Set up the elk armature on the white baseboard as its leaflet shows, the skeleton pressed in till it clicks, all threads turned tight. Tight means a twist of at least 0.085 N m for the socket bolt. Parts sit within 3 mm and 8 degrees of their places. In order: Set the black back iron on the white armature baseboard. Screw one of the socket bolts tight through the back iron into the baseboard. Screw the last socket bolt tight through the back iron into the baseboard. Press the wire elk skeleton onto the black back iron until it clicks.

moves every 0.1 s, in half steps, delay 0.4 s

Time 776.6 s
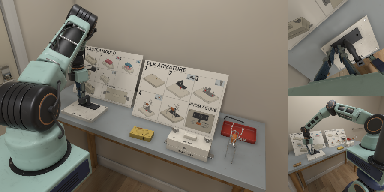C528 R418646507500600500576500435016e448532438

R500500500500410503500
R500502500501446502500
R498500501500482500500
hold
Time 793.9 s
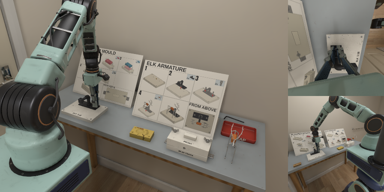C528 R439645497500600500469500405008e450519431

R499500506499610498500
R501500504502612499500
R501500504502612499500
R501500504502612499500
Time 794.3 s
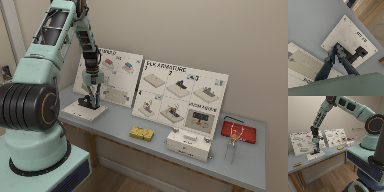C528 R439645497500600500409500460008e442518431

R501500504500612497500
R501500504500612497500
R501500504500610497500
R501498504502612499500
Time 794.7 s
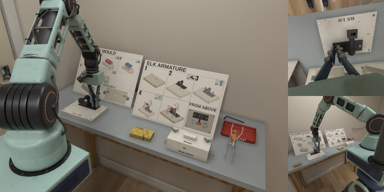C528 R439646497500600499409500541008e434518431

R502498503500610497500
R502498503500610497500
R502498503500610497500
R502498503500612497500
